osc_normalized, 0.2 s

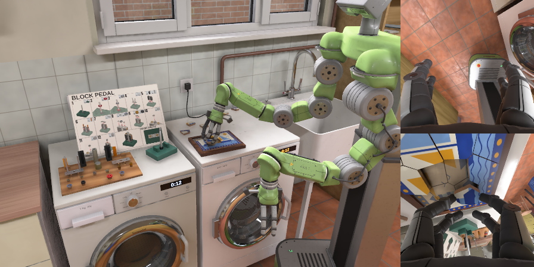R 613 -221 904, 34 30 -89, -34 92 18, 40, tips 18 -27 147, 18 29 147, -18 17 144, -18 -17 145. L 380 257 811, 0 0 -100, 0 -100 0, 126, tips 18 74 147, 18 -74 147, -18 -74 147, -18 74 147. Base. Camera 567 1179 1603, 5 -90 -43, -100 -5 -1

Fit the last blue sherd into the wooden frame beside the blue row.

[0.001, 0.000, -0.017, 0.000, 0.000, 0.014, 0.60, 0.000, 0.000, 0.000, 0.000, 0.000, 0.000, 0.000, 0.000, 0.000, 0.000, 0.000, 0.000, 0.000, 0.000, 0.000, 0.000, 0.000, 0.000, -1.00, 0.000, 0.000, 0.000, 0.000, 0.000, 0.000, 0.000, 0.000, 0.000, 0.000, 0.000, 0.000, 0.000, 0.000, 0.000]
